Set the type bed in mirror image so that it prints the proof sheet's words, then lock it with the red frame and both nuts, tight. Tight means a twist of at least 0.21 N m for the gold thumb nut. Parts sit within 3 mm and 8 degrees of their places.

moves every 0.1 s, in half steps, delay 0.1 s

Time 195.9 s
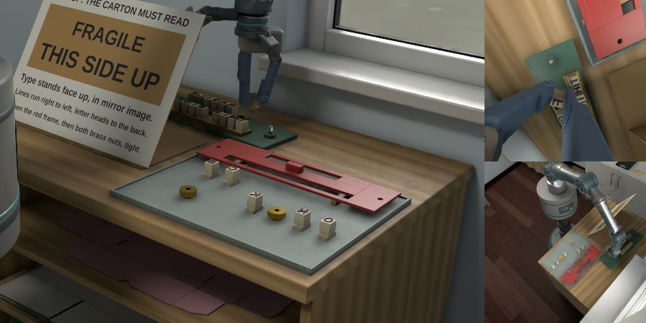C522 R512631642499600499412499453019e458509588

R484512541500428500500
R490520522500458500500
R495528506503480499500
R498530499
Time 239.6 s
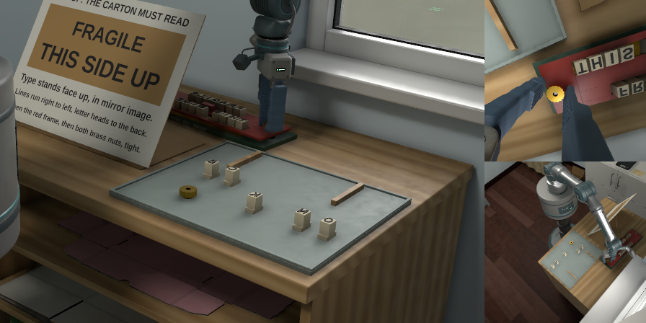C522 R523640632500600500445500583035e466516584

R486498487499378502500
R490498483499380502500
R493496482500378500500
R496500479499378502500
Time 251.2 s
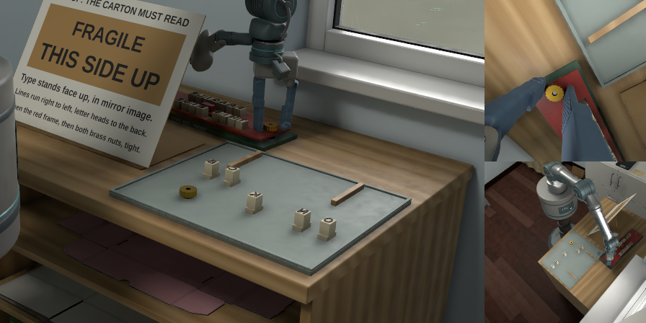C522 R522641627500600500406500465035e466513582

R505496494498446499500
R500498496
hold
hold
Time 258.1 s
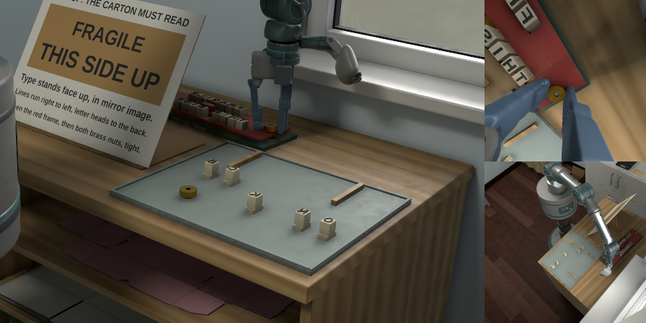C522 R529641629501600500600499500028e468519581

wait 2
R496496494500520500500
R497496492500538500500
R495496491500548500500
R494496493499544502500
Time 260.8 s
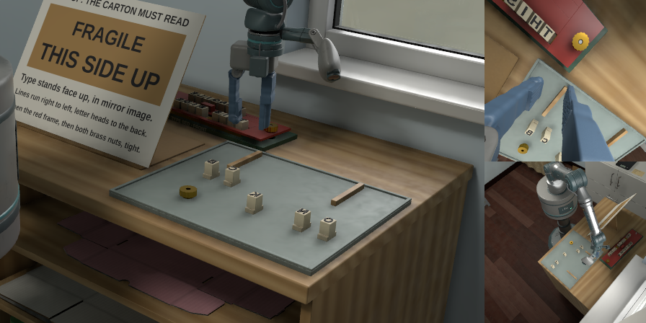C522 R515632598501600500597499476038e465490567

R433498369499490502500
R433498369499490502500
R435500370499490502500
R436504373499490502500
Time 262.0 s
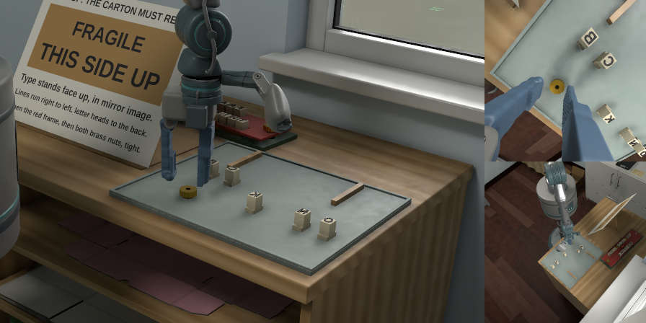C522 R492639554500600500599500487038e469482546

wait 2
R498498499
hold
R498500499
R499500502
hold
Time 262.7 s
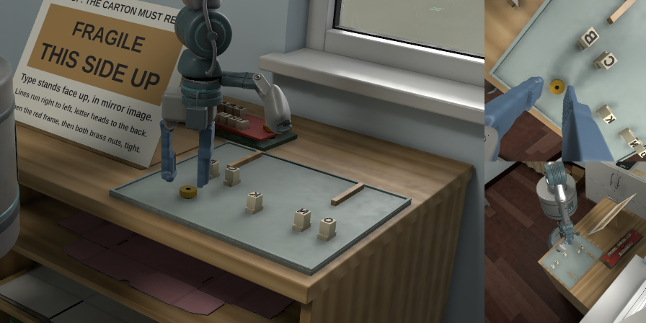C522 R493639554500600500599500487038e469482546

hold
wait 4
R498502499
R496510498500498500500
R496522500
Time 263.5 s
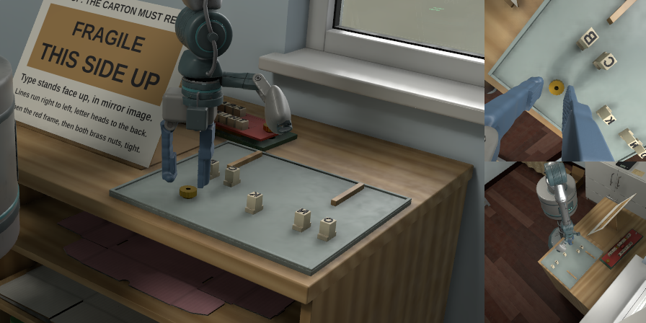C522 R493640554500600500599500487038e470483547

R496530500
R496526500
R494516499
hold
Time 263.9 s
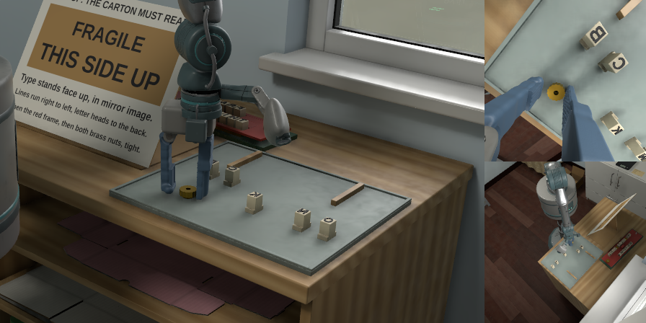C522 R492645554500600500599500488038e473487548

hold
R496502500500500500483
hold
hold
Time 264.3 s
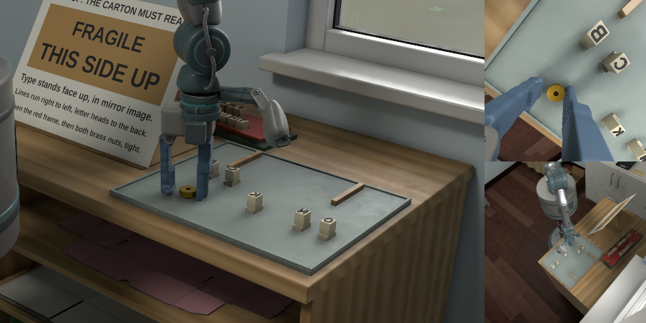C522 R492645554501600500599499488035e473487548

hold
hold
hold
R496502500500500500492
hold
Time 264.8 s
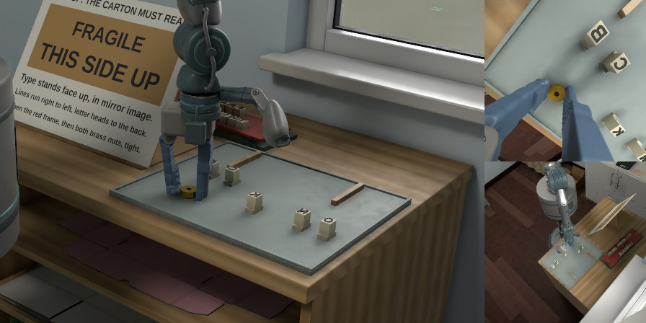C522 R492645554501600500599499488028e473487548

hold
R496490500
R496476500
R497458501
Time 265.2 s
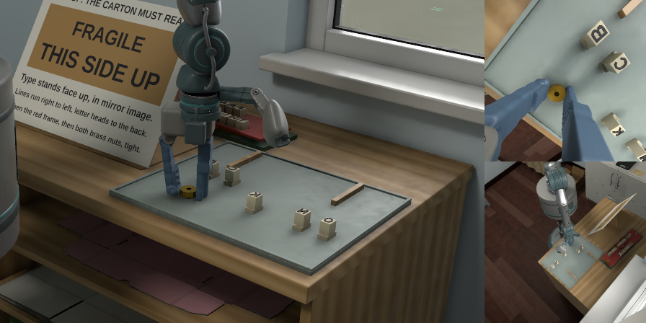C522 R492643554501600500599499488028e472486547

R498448504500498500500
R508446517500484500500
R520452538500464500500
R540468568500436500500
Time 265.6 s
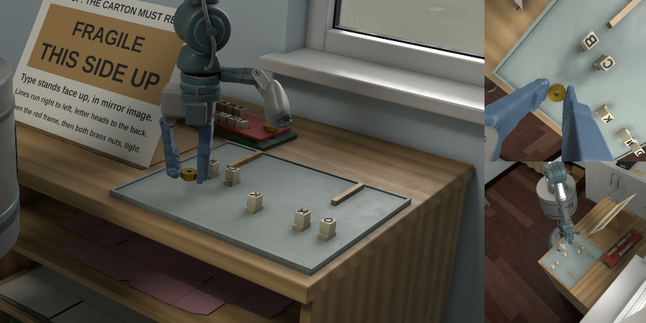C522 R493635556501600500600499495028e466478547

R556484595500412500500
R565494614500396500500
R564496621500390500500
R559496623503386499500
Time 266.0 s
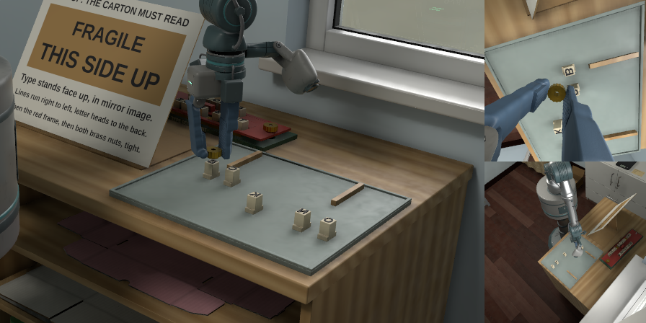C522 R507632578500600499578501563028e466484558

R555496623503386499500
R542496626503386499500
R532496630503386499500
R513496633503386499500
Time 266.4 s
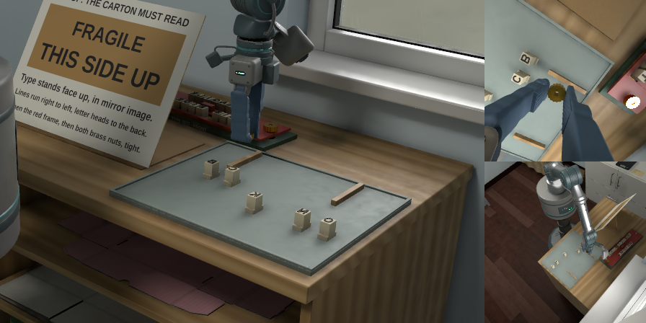C522 R516632603500600500509501600028e465493570

R496496632502388501500
R473498630502392501500
R455498629502396501500
R435498622502404501500
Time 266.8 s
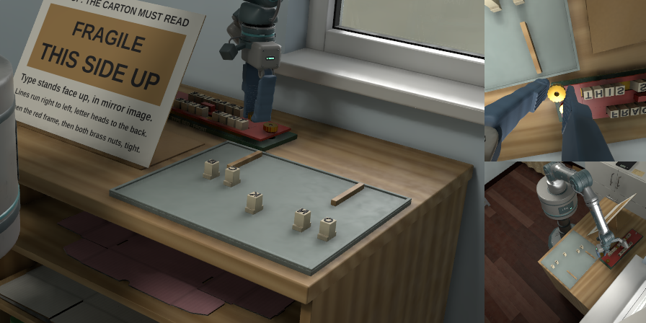C522 R514632627499600500445500583028e460502583

R423496614502410501500
R411496605502418501500
R404498597502424501500
R397498592500428500500
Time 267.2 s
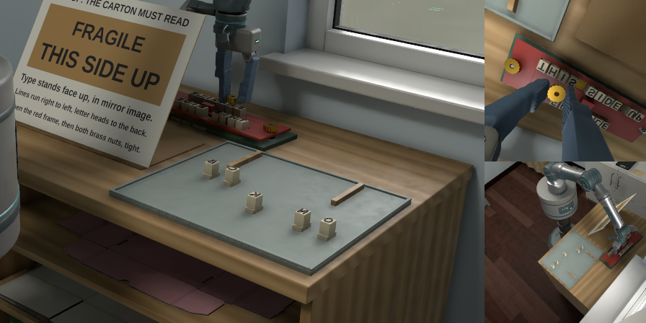C522 R496632652499600500404500530028e450506595

R396496590500432500500
R394496586502434501500
R393498582502436501500
R394500580502438501500
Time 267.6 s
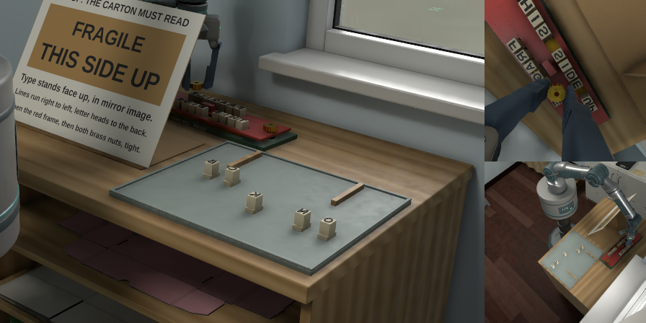C522 R478632668500600500401500488028e437509604

R399502575500444500500
R420512556499456502500
R446518537502470501500
R476518515502484501500
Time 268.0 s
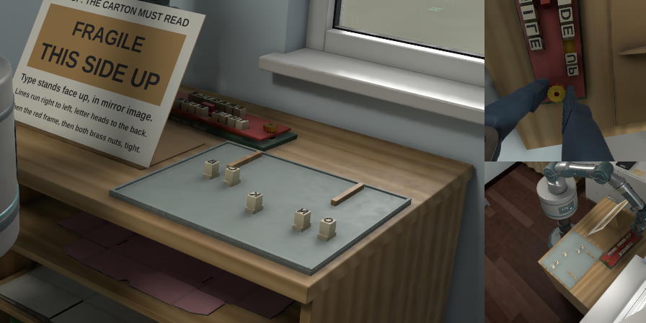C522 R459635683500600499412499452028e428516610

R492510503
R499504497
hold
R499498497
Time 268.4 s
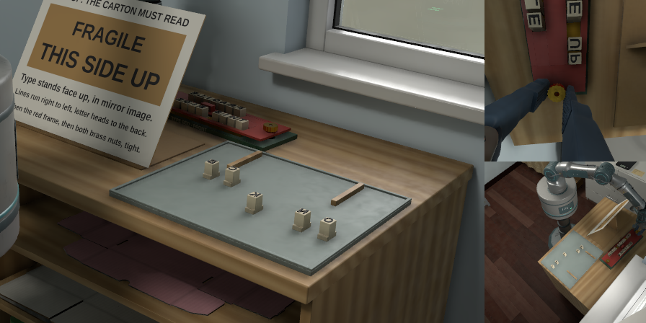C522 R458637684500600500414500450028e427517611

hold
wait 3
R502496495
hold
hold
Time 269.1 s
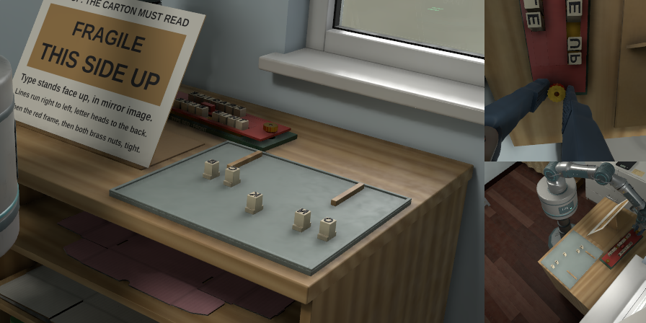C522 R458637683500600500413500450028e428517611

hold
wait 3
R496498494
R495502491
R497508492
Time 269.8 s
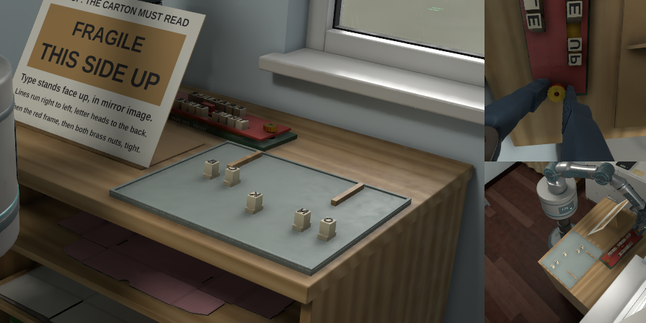C522 R458637683500600500413500450028e428517611

R498512495
R500512496
R499506497
hold
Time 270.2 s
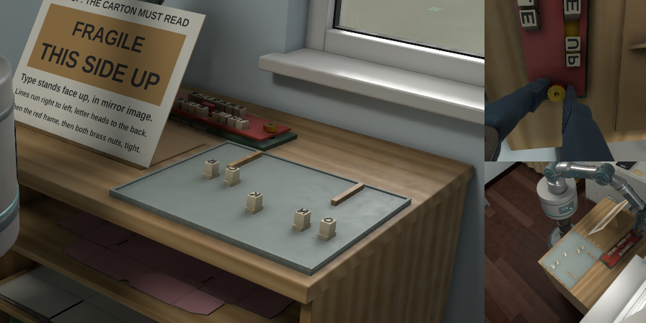C522 R458640683500600499413499450028e428519611

R500500496
hold
hold
R497498501500532500490
R496496505500568500500
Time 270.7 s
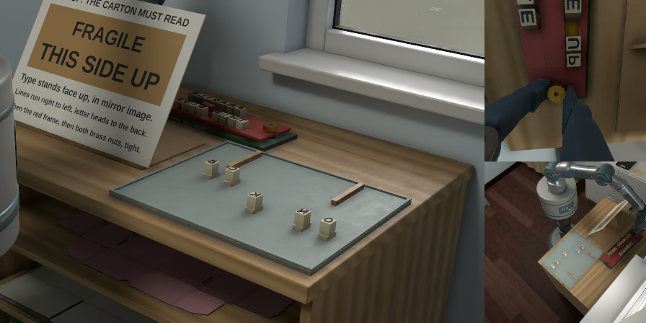C522 R457640683500600500410499456028e428519611

R497496507500598500500
R498496510503610499500
R501496512503618499500
R504496511503620499500
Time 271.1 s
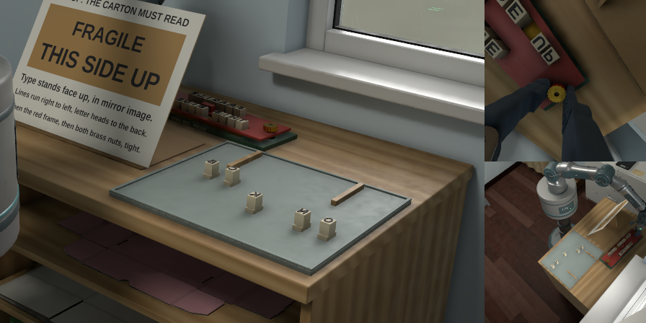C522 R457640685499600499404499528028e427522612

R507496508503620499500
R510496507503616499500
R510496502503604499500
R509496500501588498510
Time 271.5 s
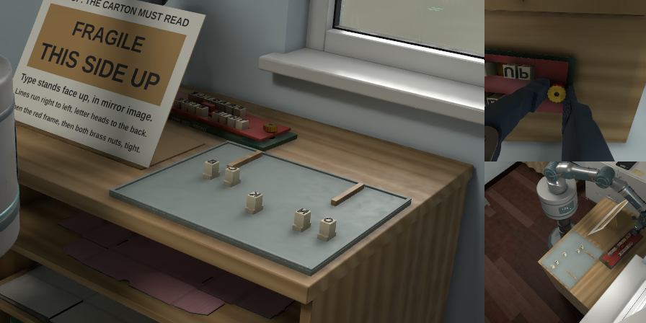C522 R459640688499600500460499592028e428525612

R505496498501554498507
hold
hold
R500496496501494498500
